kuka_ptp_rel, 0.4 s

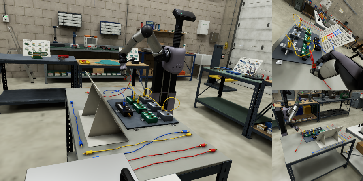R joints 143 32 -95 126 -96 80 49, 140 -452 166, 9 24 -97, 92 -39 -1, 3, tips 13 29 104, 13 50 105, 6 38 53, -8 36 47. Torso joints 828. Base. Camera 1590 -775 503, -92 27 -29, 25 96 8

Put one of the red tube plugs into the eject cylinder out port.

PTP_REL {A1 -3.90, A2 -7.32, A3 19.32, A4 -4.94, A5 -10.72, A6 2.87, A7 5.61}
GRIP(0.5)
